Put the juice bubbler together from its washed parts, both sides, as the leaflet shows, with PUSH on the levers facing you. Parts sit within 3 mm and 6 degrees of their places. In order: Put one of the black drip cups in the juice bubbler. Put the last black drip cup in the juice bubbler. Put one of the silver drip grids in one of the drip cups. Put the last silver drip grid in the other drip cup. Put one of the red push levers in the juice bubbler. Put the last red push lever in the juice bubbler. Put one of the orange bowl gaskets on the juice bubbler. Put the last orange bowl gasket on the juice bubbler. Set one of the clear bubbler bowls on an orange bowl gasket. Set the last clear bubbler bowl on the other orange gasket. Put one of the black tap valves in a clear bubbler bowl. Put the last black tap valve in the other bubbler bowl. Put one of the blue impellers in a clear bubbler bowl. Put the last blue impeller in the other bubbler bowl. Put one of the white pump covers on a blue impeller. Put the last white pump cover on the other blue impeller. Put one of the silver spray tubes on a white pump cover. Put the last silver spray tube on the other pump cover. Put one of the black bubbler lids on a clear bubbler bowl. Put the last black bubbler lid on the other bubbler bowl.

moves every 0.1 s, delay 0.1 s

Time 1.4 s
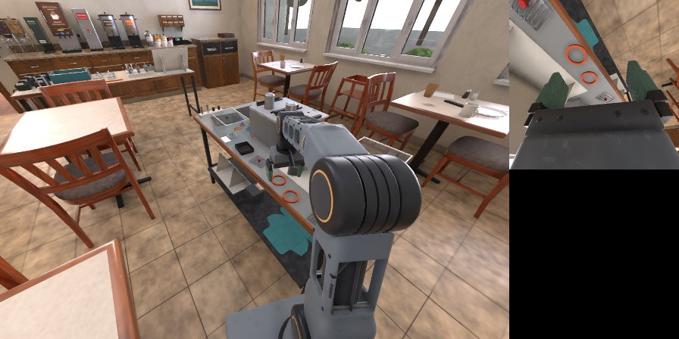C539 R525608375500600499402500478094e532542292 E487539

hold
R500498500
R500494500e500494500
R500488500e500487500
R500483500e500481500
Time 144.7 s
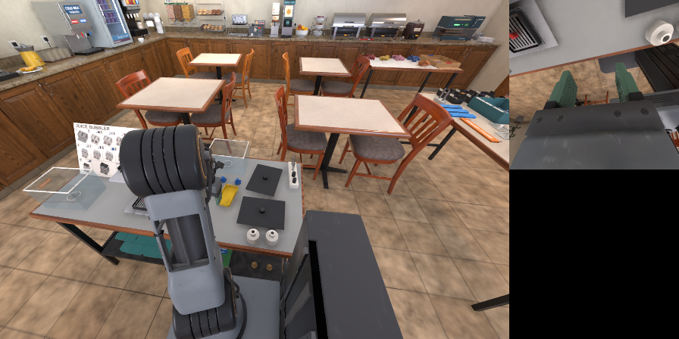C542 R456647366500600500598500479062e469542303 E417543

R481493488504504498500
R471497479507506498500
R463503473509508498500
R460505470510509497500
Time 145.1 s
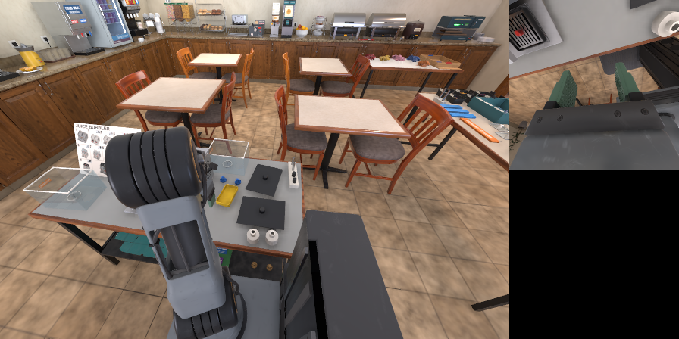C542 R447646360503600508596499472062e467540295 E417543

R460504469510509497500
R461504468509508497500
R461504467509508496500
R462505466510508496500
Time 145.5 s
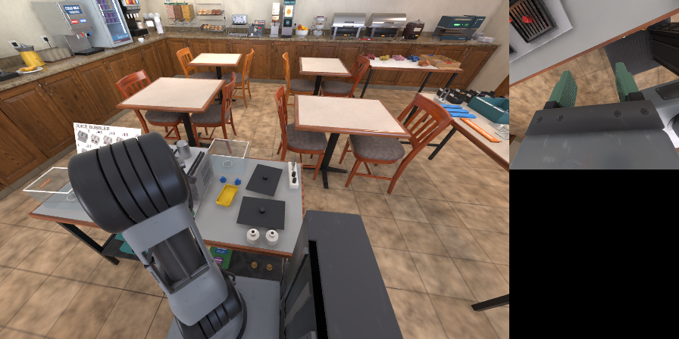C542 R430648346511597522592499460062e462539290 E417543

R463506466510507495500
R464508466511507494500
R465509466512507494500
R466510464512507493500
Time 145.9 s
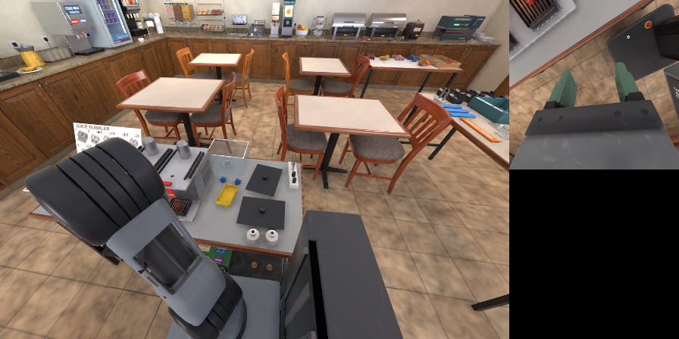C542 R414651331522591536587499450062e450542287 E417543

R467511464512507492500
R468513463512507491500
R471513464512507491500
R477511469511506492500
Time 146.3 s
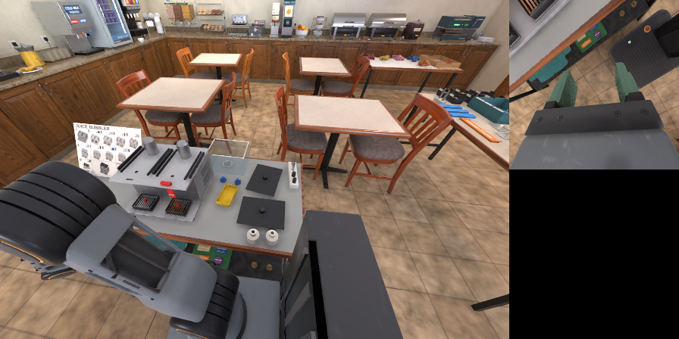C542 R398656314539577551580499440062e431551282 E417543

R483509477508505494500
R491505488504502497500
hold
R500500500500500500500
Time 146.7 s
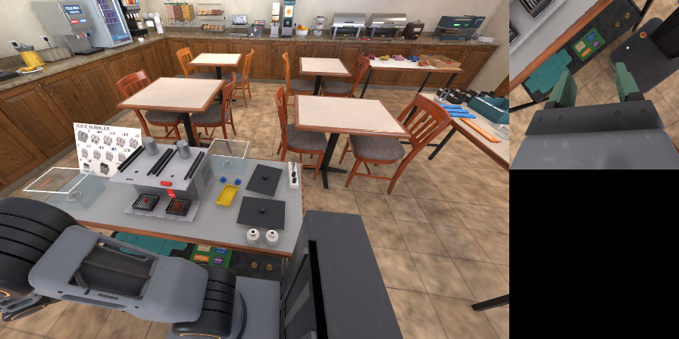C542 R394658307545570555578500437062e424556278 E417543

hold
hold
R500501500
R500504500e500505500
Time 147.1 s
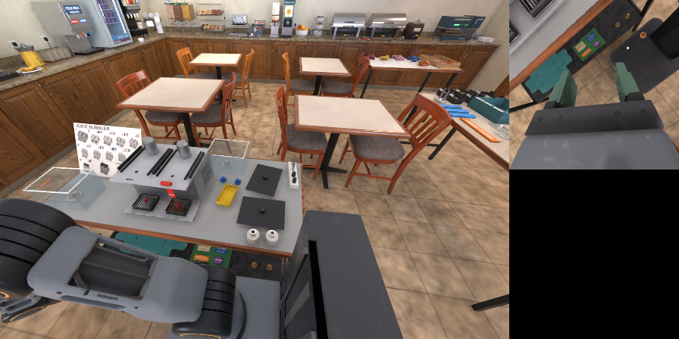C542 R394658307545570555578500437062e423556278 E417543

R500508500e500509500
R500511500e501512500
R500514500e500514500
R500518500e500518500
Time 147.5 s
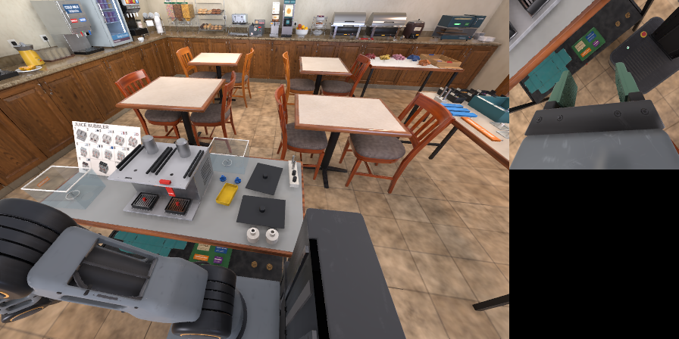C542 R394658307545570555578500437062e423557278 E417543

R500520500e500520500
R500523501e499522500
R500526501e497523501
R500524500e498523500
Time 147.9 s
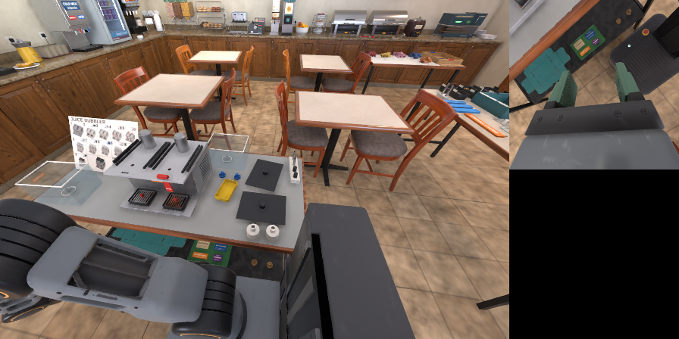C542 R394659307545570555578500437062e422558278 E417543

R500522500e500521500
R500520500e501520500
R500521500e500521500
R500521500e500521500
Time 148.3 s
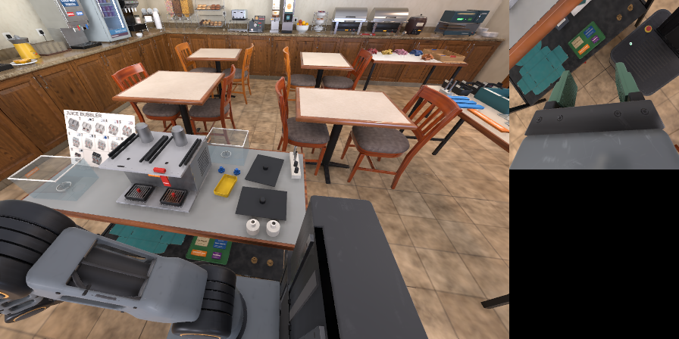C542 R394660307545570555578500437062e422558278 E417543

R500520500e500521500
R500520500e500520500
R500520500e500520500
R500521500e500521500
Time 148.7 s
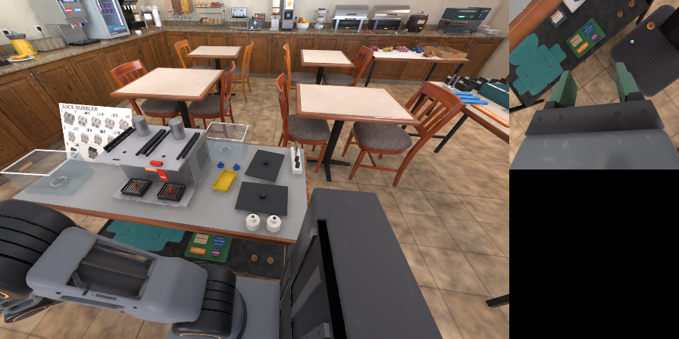C542 R394660307545570555578500437062e422558278 E417543

R500520500e501521500
R500521500e500522500
R500521500e500521500
R500522500e499521500
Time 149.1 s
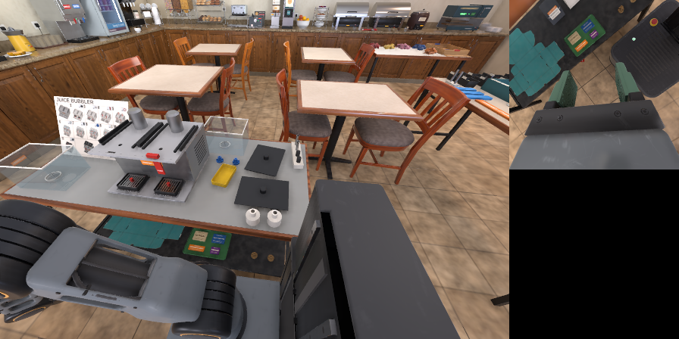C542 R394660307545570555578500437062e422557278 E417543

R500521500e499521500
R500520500e500520500
R500519500e500520500
R500520500e500520500
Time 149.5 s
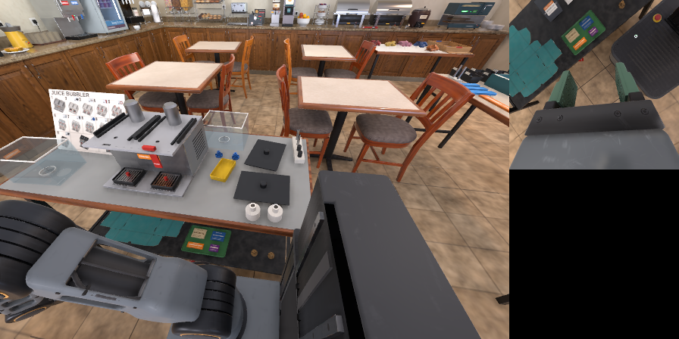C542 R394660307545570555578500437062e422558278 E417543

R500520500e500520500
R500520500e500520500
R500519500e501520500
R500521500e500521500
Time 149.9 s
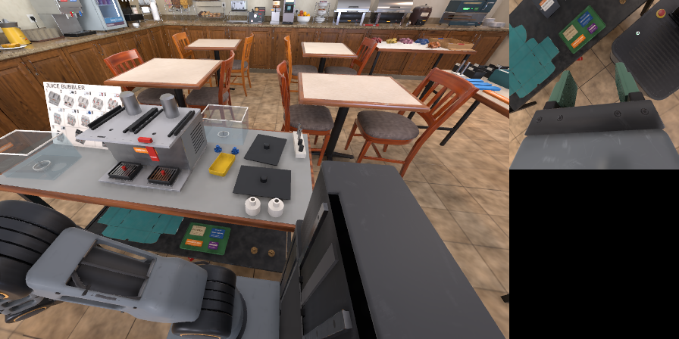C542 R394660307545570555578500437062e422557278 E417543

R500520500e500521500
R500521500e500521500
R500520500e501521500
R500522500e500522500
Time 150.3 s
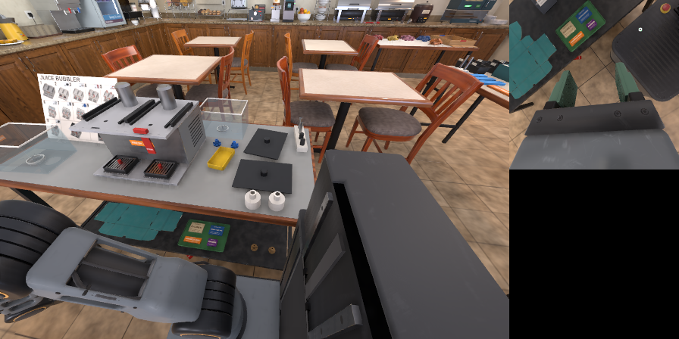C542 R394660307545570555578500437062e422557278 E417543

R500522500e500522500
R500521500e500522500
R500521500e500521500
R500521500e500521500
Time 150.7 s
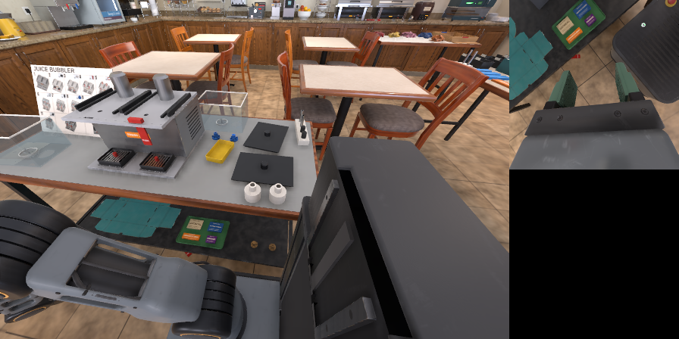C542 R394660307545570555578500437062e422558278 E417543

R500522500e499521500
R500520500e500520500
R500519500e500520500
R500519500e501520500
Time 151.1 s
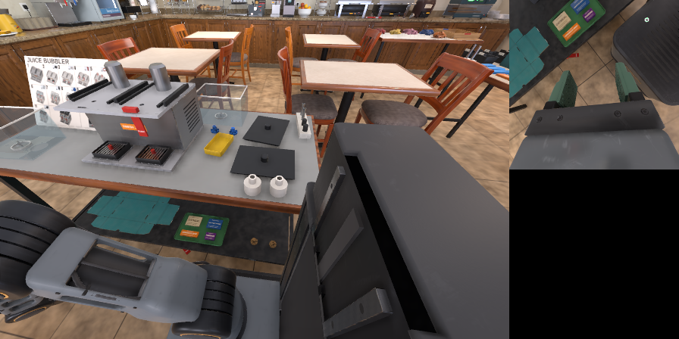C542 R394660307545570555578500437062e422557278 E417543

R500521500e500521500
R500520500e500520500
R500517500e501518500
R500514500e503517500
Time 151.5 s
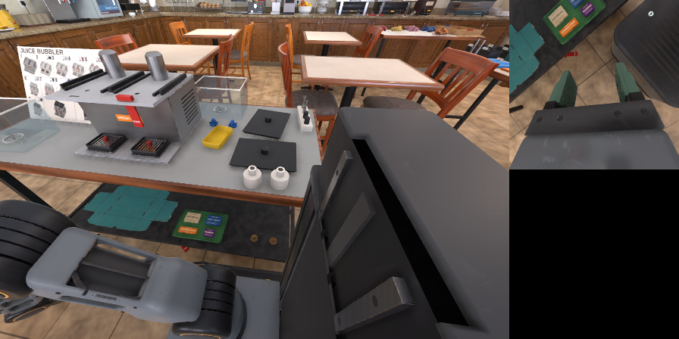C542 R394660307545570555578500437062e423558278 E417543

R500511500e503514500
R501508500e501509500
R500504500e500504500
R500502500
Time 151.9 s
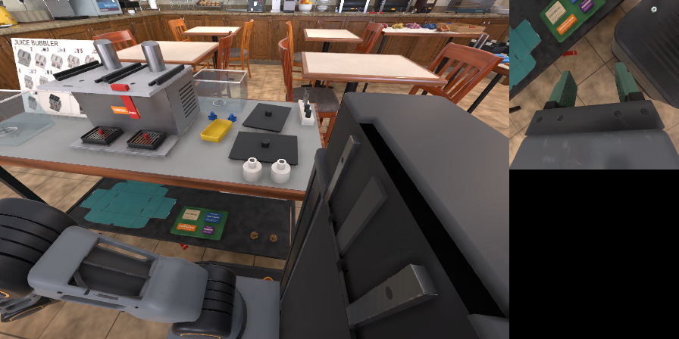C542 R394658307545570555578500437062e424556278 E417543

hold
hold
hold
B504500503
B511500508
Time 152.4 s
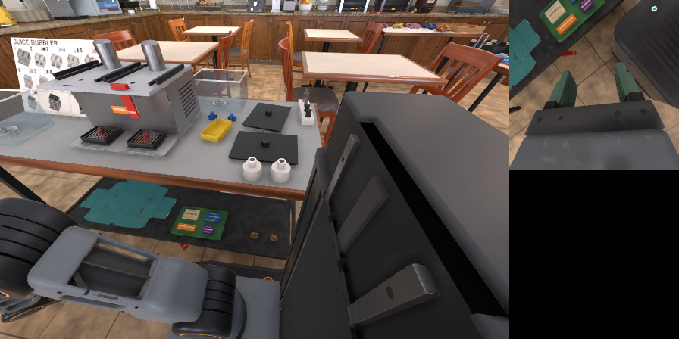C542 R394658307545570555578500437062e423556278 E417543

B520500514
B529501520
B537501526
B545501530
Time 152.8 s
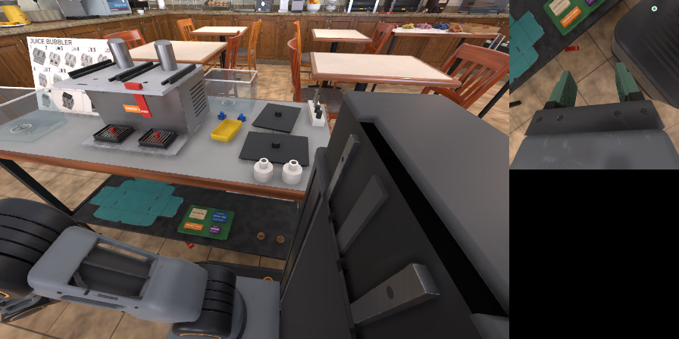C542 R394658307545570555578500437062e421556278 E417543

B551501533
B557502538
R500500499 B562502542
B566503544
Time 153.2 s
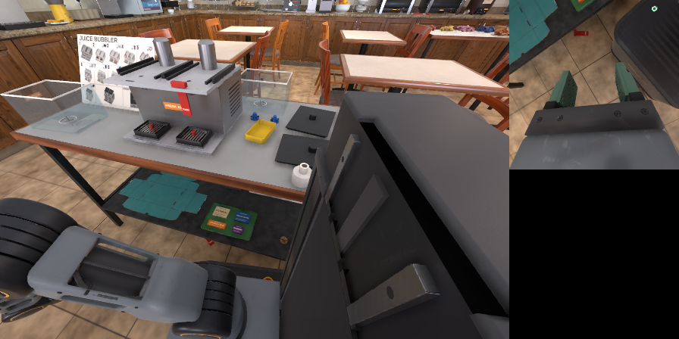C542 R394658307545570555578500437062e423556278 E417543

B569503546
B570503547
B570503545
B569503546
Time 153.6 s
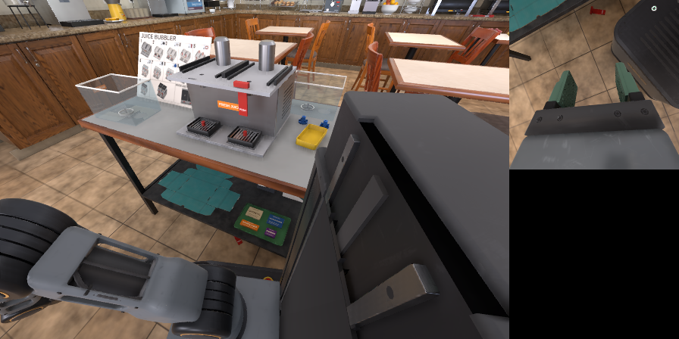C542 R394658307545570555578500437062e420556277 E417543

B567503544
B564503542
B560502539
B556502536
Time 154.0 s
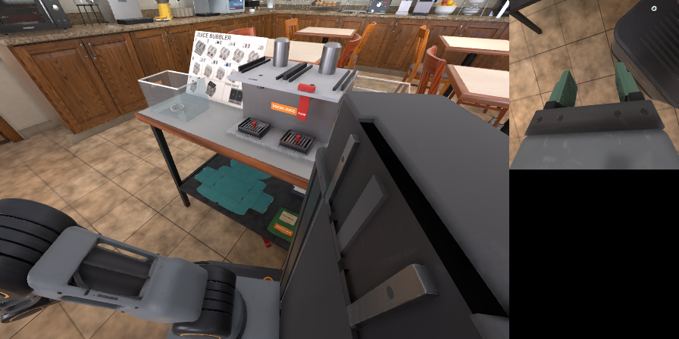C542 R394658307545570555578500437062e420556277 E417543

B549502532
B542502528
B533501521
B526501515
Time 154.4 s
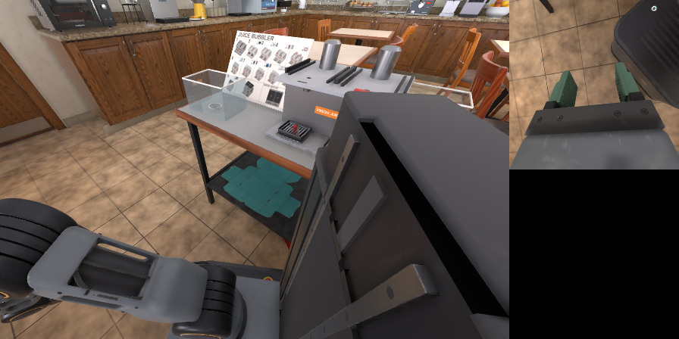C542 R394658307545570555578500437062e422556278 E417543

R500500501 B518501510
R500500501 B508501505
B501501497
B498501488
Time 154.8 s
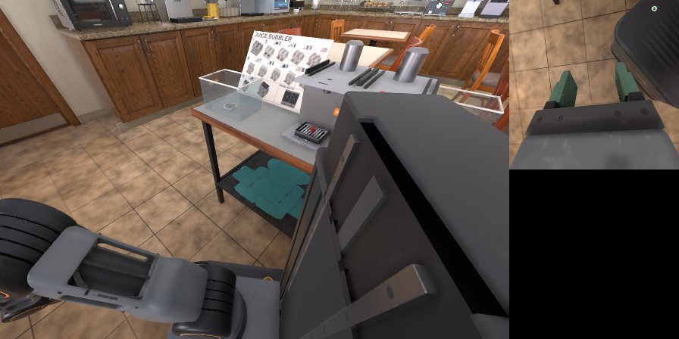C542 R394658307545570555578500437062e423556278 E417543

B497501476
B496501464
R500500501 B495501453
B494501444
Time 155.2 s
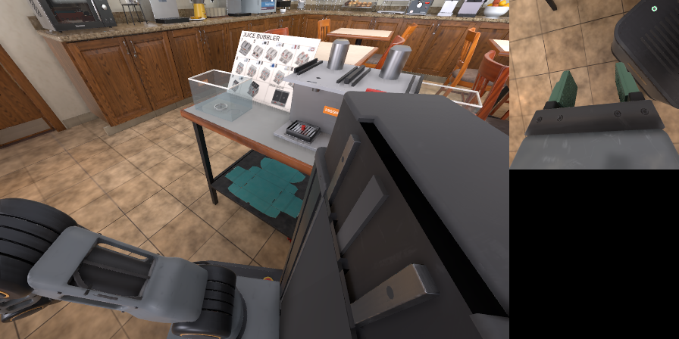C542 R394658307545570555578500437062e424556279 E417543

R501500501500501500500 B493501436
B492501431
B492501426
B492501424
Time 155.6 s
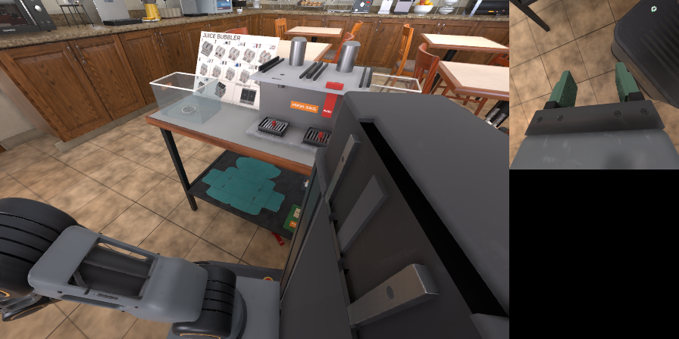C542 R394658308545570555577500437062e423556278 E417543

B493501423
B493501424
B493501427
B493501433
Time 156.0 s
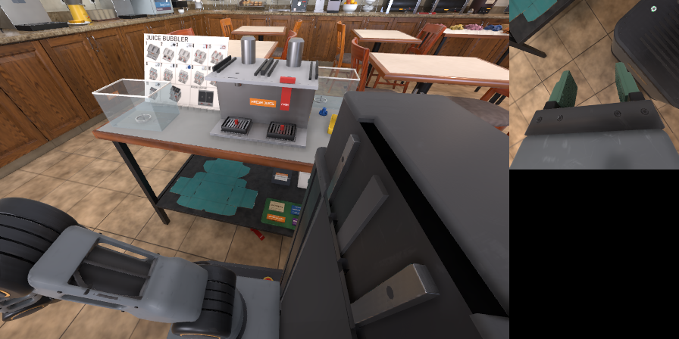C542 R394658308546570555577500437062e423556278 E417543

B494501441
B495501449
B496501459
B497501469
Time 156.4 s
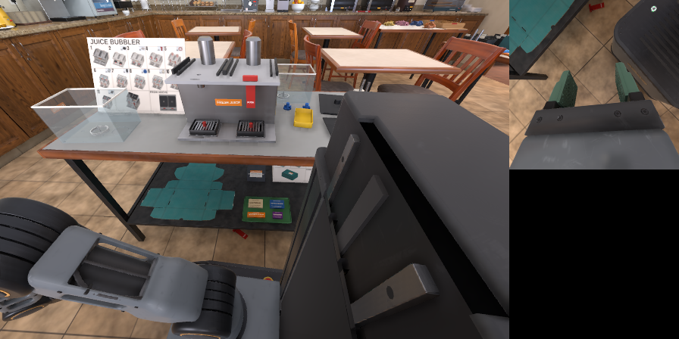C542 R394658308546570555577500437062e423556278 E417543

R499500499 B499501482
B500501492
R500500499500499500500
hold
